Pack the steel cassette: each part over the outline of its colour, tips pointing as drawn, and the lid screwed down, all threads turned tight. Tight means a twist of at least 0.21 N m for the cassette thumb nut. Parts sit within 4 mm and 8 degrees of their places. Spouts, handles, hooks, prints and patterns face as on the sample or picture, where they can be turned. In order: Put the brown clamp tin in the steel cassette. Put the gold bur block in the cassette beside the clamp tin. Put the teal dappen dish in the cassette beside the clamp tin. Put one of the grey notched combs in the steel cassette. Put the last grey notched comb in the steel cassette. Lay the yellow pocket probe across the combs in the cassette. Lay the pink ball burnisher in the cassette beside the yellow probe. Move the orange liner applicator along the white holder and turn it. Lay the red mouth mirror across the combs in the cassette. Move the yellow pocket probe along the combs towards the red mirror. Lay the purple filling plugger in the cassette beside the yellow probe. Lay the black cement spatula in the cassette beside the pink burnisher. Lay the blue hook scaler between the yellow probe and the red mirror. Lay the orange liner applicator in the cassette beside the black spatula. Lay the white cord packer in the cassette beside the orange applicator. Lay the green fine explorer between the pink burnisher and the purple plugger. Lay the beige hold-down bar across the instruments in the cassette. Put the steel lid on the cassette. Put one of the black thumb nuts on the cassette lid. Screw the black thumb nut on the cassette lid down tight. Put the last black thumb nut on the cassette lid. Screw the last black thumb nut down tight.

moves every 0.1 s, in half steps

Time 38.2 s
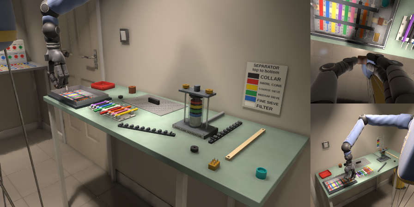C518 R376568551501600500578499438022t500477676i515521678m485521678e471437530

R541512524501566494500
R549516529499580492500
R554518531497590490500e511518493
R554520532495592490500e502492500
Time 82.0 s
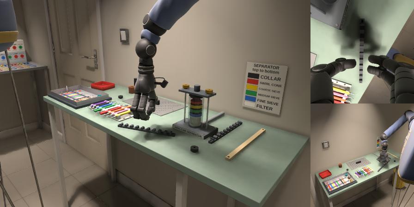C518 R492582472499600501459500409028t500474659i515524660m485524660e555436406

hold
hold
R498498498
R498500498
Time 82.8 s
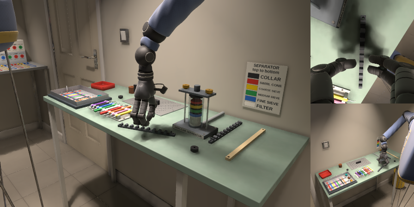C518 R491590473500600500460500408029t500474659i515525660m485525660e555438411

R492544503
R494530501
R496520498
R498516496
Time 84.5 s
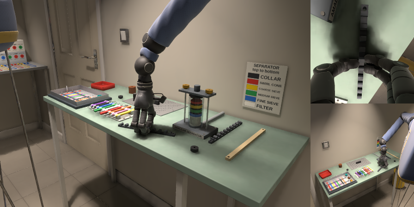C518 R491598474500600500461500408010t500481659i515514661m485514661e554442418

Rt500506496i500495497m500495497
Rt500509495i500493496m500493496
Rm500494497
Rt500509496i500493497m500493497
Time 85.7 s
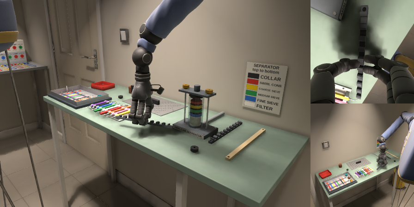C518 R487588478500600500460501408007t500483658i515512659m485512659e554440419

R435440573500506498500
R427454586500508500500
R421474593502508500500
R419490593502508498500e463506629
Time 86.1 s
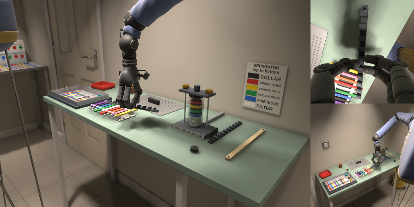C518 R475579494501600501456501410007t500483659i515512659m485512659e549441440

R418496595502508498500
R420498595502508498500
R419498593502508500500
R418496595504508500500e439512607
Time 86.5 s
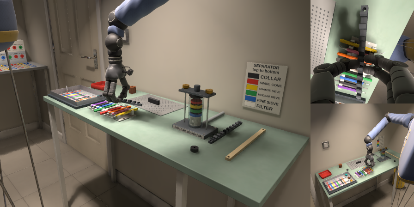C518 R456579517502600502450503414007t500483659i515512659m485512659e538443468

R420498595504510498500e435508605
R420498595504510498500e428512600
R418498595502508500500e429514590
R418498595502508500500e428512584
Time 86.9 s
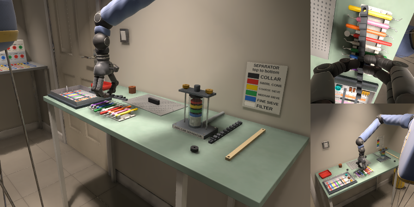C518 R438579538503600503444504417007t500483659i515512659m485512659e522445491

R420496595504508500500e422512581
R420496595504508498500e418510579
R420498595504508498500e414510576
R418498595504508498500e413510570
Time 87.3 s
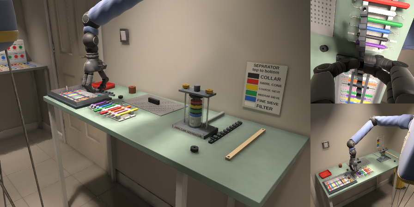C518 R421579559504600504439506421007t500483659i515512659m485512659e503447509

R418498595504508500500e412510564
R420500595504508500500
R422506595504508498500
R421512593504508498500t500509494
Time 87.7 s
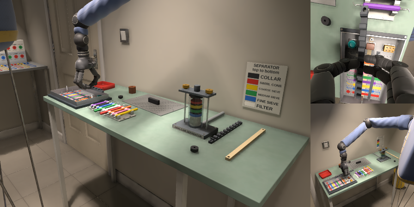C518 R404580580505600505434507425007t500483659i515512659m485512659e483450523

R427522584504508498500
R437528573504506498500
R453524551504504500500
R471516531504502500500
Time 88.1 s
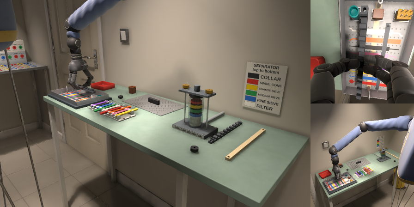C518 R391585596507600506431509428007t500483658i515512660m485512659e463455531

R489508513
hold
hold
hold
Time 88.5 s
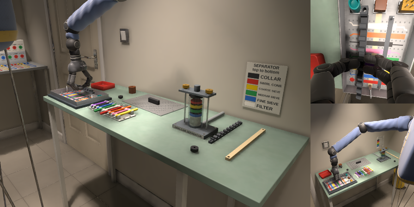C518 R389587598507600507431510429007t500483658i515512660m485512659e461456532

hold
hold
hold
R496498498
hold
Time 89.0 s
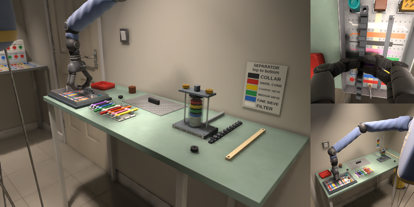C518 R389587598507600507431510429007t500483658i515512660m485512659e461456532

hold
hold
R498510496500500498500
R498524496500498496500
R496526496
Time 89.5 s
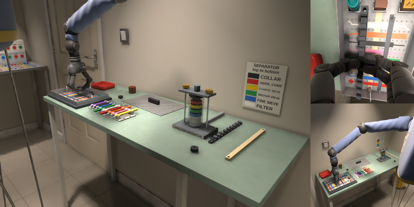C518 R389590598508599507431510428007t500483658i515512660m485512659e459458532

R498520498500500498500e482510504
R498516498
R498514496
R498512496
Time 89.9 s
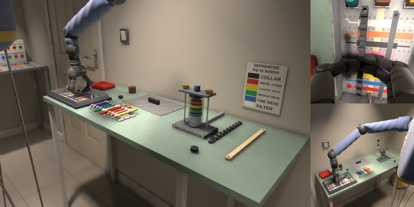C518 R389594598509599506431511428007t500483658i515512660m485512659e457460532

R498512498
hold
hold
Rt500507496i500495498m500495498
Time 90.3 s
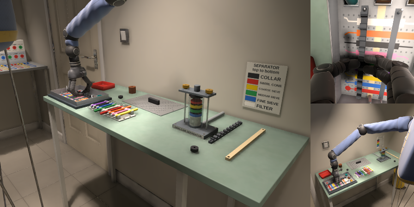C518 R389596598509599507431511428007t500483658i515513660m485513660e457461532

Rt500502498i500498499m500498499
Rt500499500i500501500m500501500
R500500498t500498500i500502500m500502500
Rt500496500i500504500m500504500
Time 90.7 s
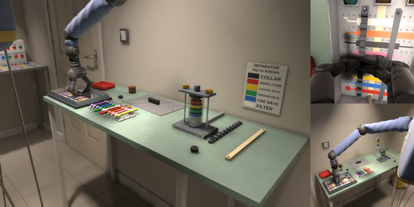C518 R389596598509599507431511428010t500482658i515514660m485513660e457461532

Rt500495500i500504500m500505500
Rt500495501i500507500m500508501
Rt500499500i500507500m500508501
Ri500507501m500507502
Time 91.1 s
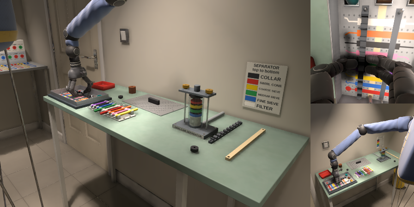C518 R389596598509599506431511428020t500477658i515520659m485519659e457461532

Rt500501500
R498498498m500504502
R498488498m500504502
R498474496i500501501
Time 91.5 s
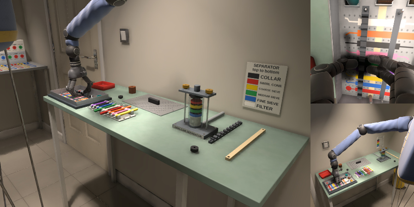C518 R389595598509599506431510428024t500477658i515524660m485523660e457460532

R496454498i500498500m500500501
R500442498t500496500i500501500m500501499
R519442492500496500500m500500499
R542454483498490500500
